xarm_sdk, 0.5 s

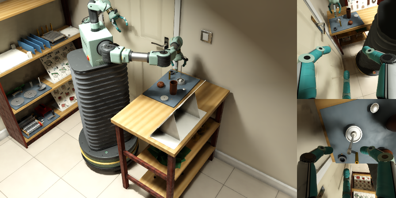R 574 -218 955, 15 9 -98, -98 15 -14, 78, tips 0 -46 145, 41 23 146, -41 24 146. L 302 276 1131, 26 -72 -64, -79 -54 29, 90, tips 0 53 147, 46 -26 147, -46 -26 147. Base. Camera -384 -1853 2183, 31 71 -63, 91 -41 -2
right.set_servo_cartesian([573.9, -217.7, 955.4, -171.8, 6.2, -97.5])
right.set_gripper_position(464)
right.move_thumb(0.0, -46.4, 145.0)
right.move_index(40.8, 23.4, 145.7)
right.move_middle(-40.7, 23.5, 145.6)
left.set_servo_cartesian([301.5, 275.9, 1130.6, 155.9, -45.5, -38.0])
left.set_gripper_position(537)
left.move_thumb(0.0, 53.2, 146.9)
left.move_index(45.9, -26.4, 146.9)
left.move_middle(-45.7, -26.1, 146.9)
base.move(0.0, 0.0, 0.0)

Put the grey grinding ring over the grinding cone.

right.set_servo_cartesian([573.8, -217.7, 955.7, -171.8, 6.2, -97.5])
right.set_gripper_position(850)
right.move_thumb(0.0, -82.3, 146.9)
right.move_index(71.2, 40.6, 146.9)
right.move_middle(-71.2, 40.8, 146.7)
left.set_servo_cartesian([301.4, 275.9, 1130.7, 156.1, -45.5, -38.1])
left.set_gripper_position(538)
left.move_thumb(0.0, 53.1, 146.1)
left.move_index(46.2, -26.7, 147.1)
left.move_middle(-46.0, -26.1, 147.1)
base.move(0.2, 0.1, 0.0)
